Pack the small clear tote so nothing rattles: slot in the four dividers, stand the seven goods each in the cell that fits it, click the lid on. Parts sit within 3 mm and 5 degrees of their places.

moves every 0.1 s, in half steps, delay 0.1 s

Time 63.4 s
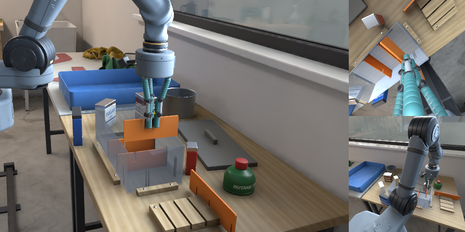C520 R491592488500600501540501408008e443483486

R500510500
R500520500
R500526500
R500530500
R500542500
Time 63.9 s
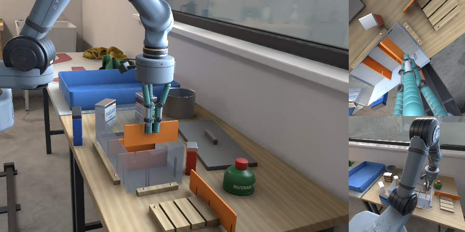C520 R491598488500600501540501408008e447485486

R500552500
R500554500
R500548500
R498536501
R500528500
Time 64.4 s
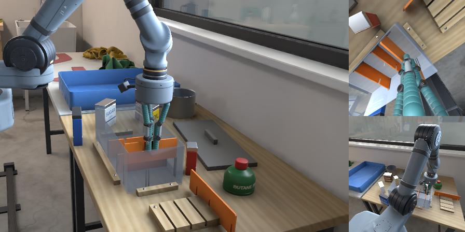C520 R491611488500600501540501408008e455491487

R500528500
R500532500
R500540500
R500546500
R500540500
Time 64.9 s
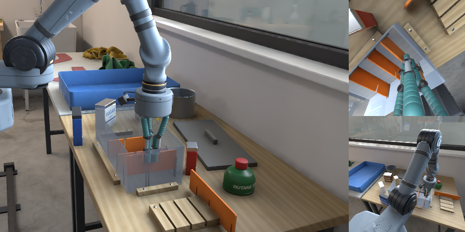C520 R491621488499600500540501408008e462496487

R500530500
R500516500
hold
hold
R500500500500500500525
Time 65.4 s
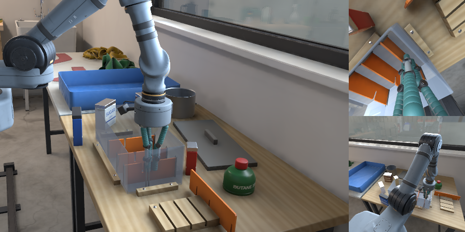C520 R491626488500600501540501408008e465499487

hold
hold
hold
hold
hold
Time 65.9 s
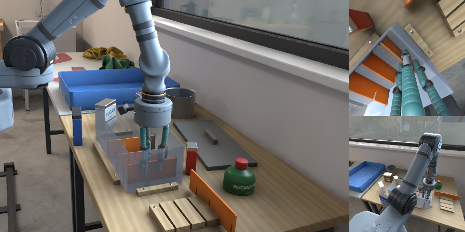C520 R491626488500600501540501408033e465499487

R500498500
R499484498
R499466498
R500450500
R500442500
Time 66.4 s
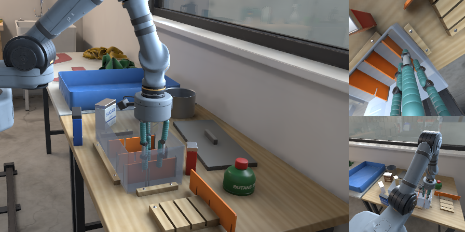C520 R491619488500600501540501408033e460494487

R500434500
R500432500
R500442500
R500458500
R501478502
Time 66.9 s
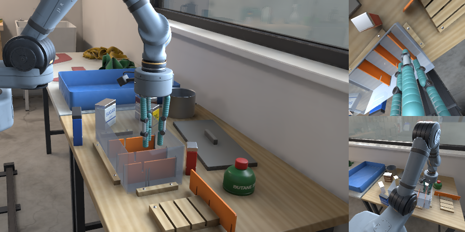C520 R491603488501600501540500408033e449487486

hold
hold
hold
R505484496500508500500
R511468489500520500500
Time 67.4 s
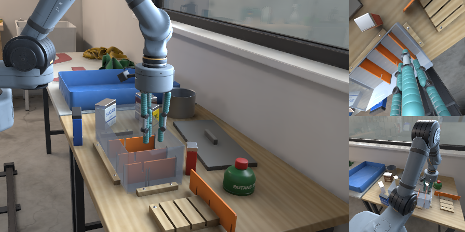C520 R491602488500600501539501408033e449486486

R521470478500536500500
R530484471498552501500
R538496467498560501500
R538504467500562500500
R537510466500564500500
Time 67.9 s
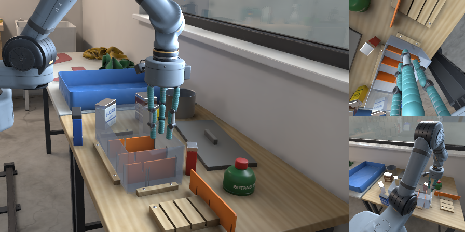C520 R500597480499600501490501400033e452488483

R537514466499564498500
R538516465499564498500
R538516465499564498500
R538516465499562498500
R537518466499562498500
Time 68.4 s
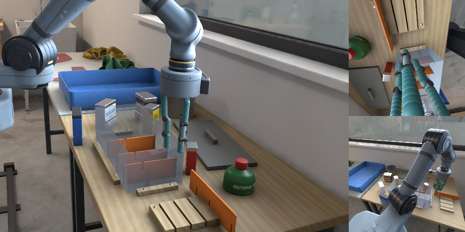C520 R510601471499600501435500424033e461495478

R537518466499564498500
R538518467499564498500
R538518465499562498500
R538518465499564498500
R538518465499564498500
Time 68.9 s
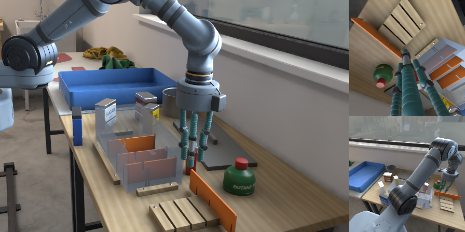C520 R520606461499600500403500476033e469505473

R538518465499564498500
R538518465499564498500
R540516466499562498500
R538516467499560498500
R536516469499558498500
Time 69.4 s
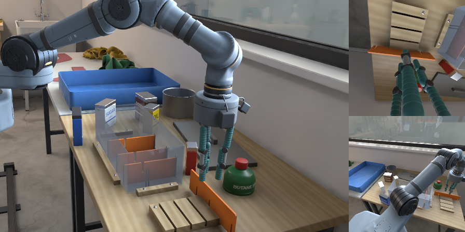C520 R530610452499600500406499535033e476518466

R529514472499548498500
R521510481499534498500
R511506491500518497500
R504502499
R503498500500500500500
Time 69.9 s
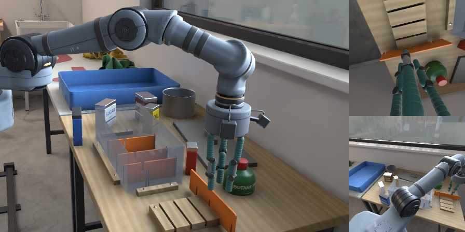C520 R535613447500600500419500559033e479526463

hold
hold
R499516498
R499530498
R502538499
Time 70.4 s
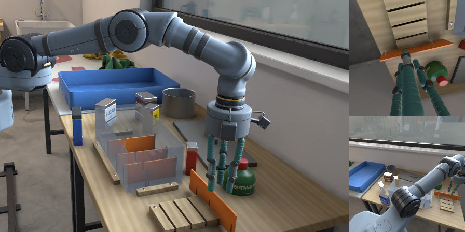C520 R535616447500600500419500559033e480528463

R503538500
R502538499
R502532499
R502520499
hold
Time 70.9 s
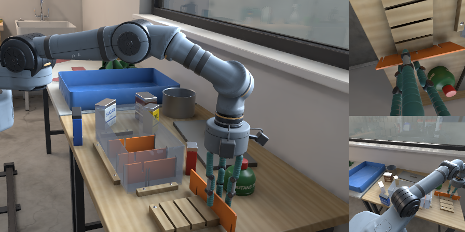C520 R535624447499600500419500559033e481533462

hold
hold
R500500500500502500467
hold
hold
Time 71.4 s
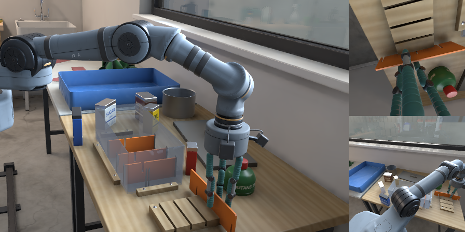C520 R535625447500600500420500560033e481534462

hold
hold
hold
hold
hold
hold
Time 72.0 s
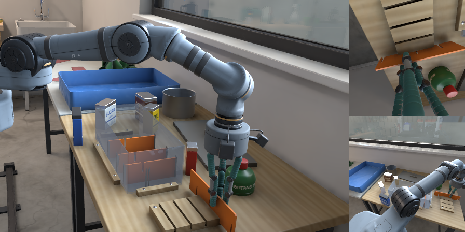C520 R535625447500600500420500560011e481534462

hold
hold
hold
R503486500
R503464500
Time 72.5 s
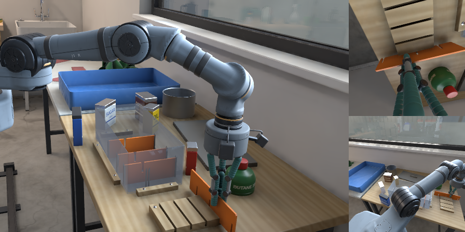C520 R535625447499600500420499560008e481533462

R497440505500488497500
R484426512500466497500
R471432515500448500500
R465448517500438503500
R464464519500434503500
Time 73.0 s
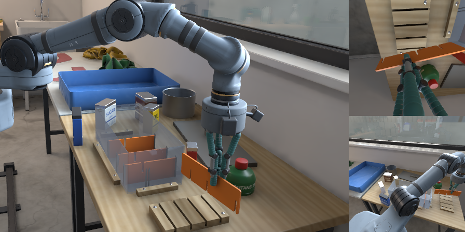C520 R531608449502600500406502534008e475516466

R463474521501432502500
R463478521501432502500
R465480520500432503500
R465482520500432503500
R465484520501434502500
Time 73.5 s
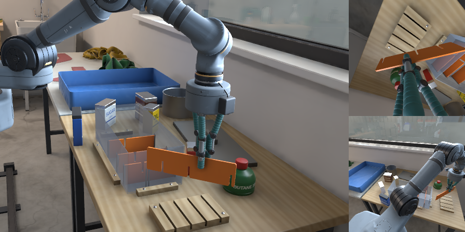C520 R522602455501600500405501470008e468504469

R465484520501434502500
R465484520501432502500
R466484519500432503500
R466484519500432503500
R465484520501434502500
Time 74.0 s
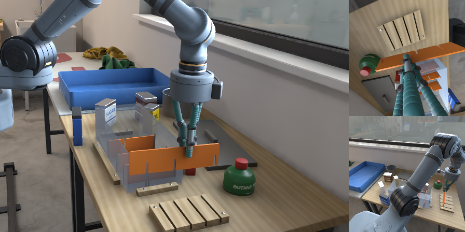C520 R514598460501600500437501423008e462497471

R465482520501434502500
R465482520501434502500
R468484520500432500500
R466486522500432500500
R465486520500434503500
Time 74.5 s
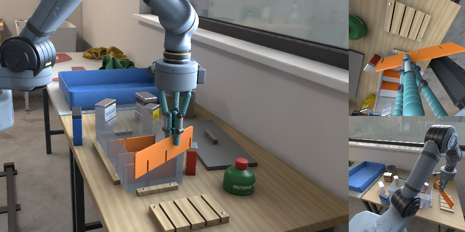C520 R503593466501600500502500400008e451488474

R466486519500434503500
R466488519501432502500
R466490519500432500500
R466494519500436500500
R471504518501446502500
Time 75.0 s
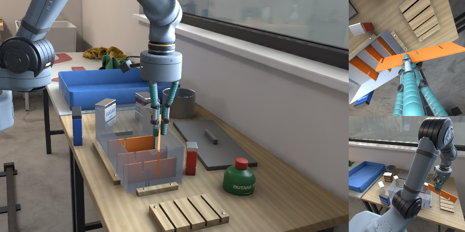C520 R494590472501600500561499421008e443483476

R478514515500458503500
R489516506498476501500
R496508501500490500500
hold
R500498500
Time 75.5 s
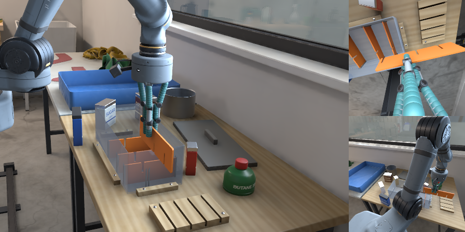C520 R490592474501600500580500441008e442483476

hold
hold
B500501500
B500509500
B499523500
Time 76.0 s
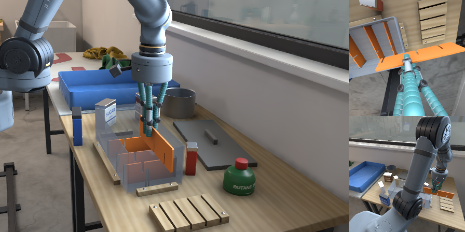C520 R490592474500600500580500440008e442483477

B499538500
B500549500
B500555500
B500555499
B500550499
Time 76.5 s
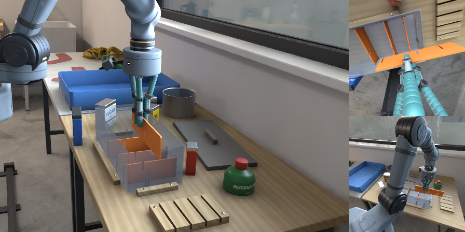C520 R482592493501600500580500440008e434483495

B499540500
B499526500
B500511500
hold
hold
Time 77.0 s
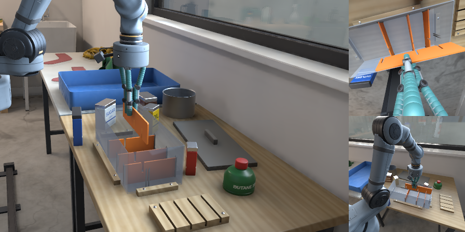C520 R473592511501600500580499440008e426483513

hold
hold
hold
hold
hold
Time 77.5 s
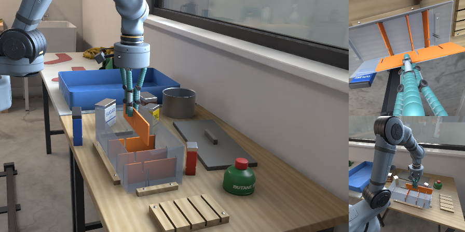C520 R474592510501600500580500440008e426483512

R498516501
R500534503
R501552504499500498500
R499560506
R500552500
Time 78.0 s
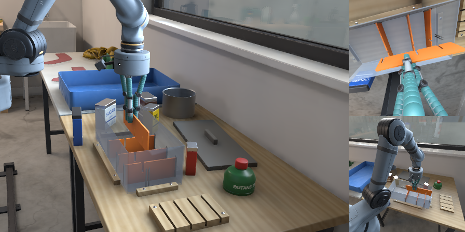C520 R474601510501600500580500440008e433486513

R502538496
R500520497
R500506500
hold
hold
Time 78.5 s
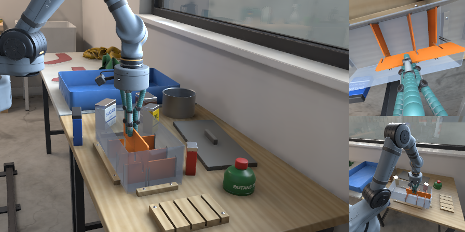C520 R474608510501600500580499440008e436488512

R502504499
R500510497
R499514498
R500516500
R500518500
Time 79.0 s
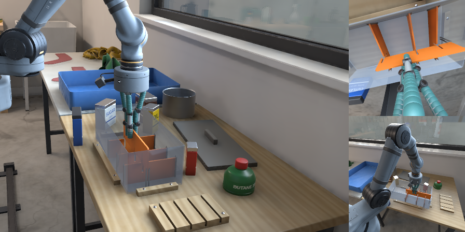C520 R474610510501600500580499440008e437489512

R500518500
R500524500
R498528501
R500526500
R500524500
